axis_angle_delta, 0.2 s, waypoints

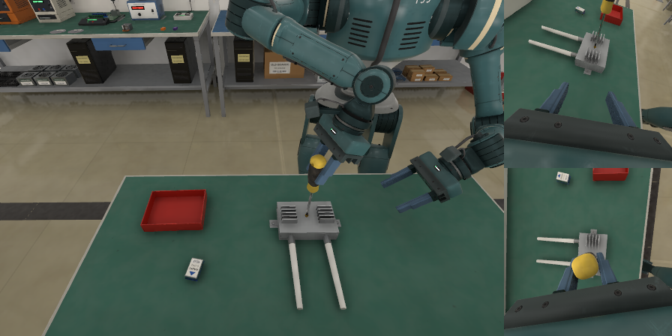R 508 -115 198, 19 -31 -93, -85 -53 0, 33. L 442 83 107, 27 -73 -62, -94 -35 0, 70. Base. Camera 930 -140 591, -70 -21 -69, -27 96 -1

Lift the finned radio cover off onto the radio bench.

right position: 0.1 -0.1 -0.2; rotation: 0.00 0.00 1.00 30.1; gripper: 0.0
left position: 0.1 0.0 0.0; rotation: 0.75 0.61 0.26 0.1
base: 0.0 0.0 0.0
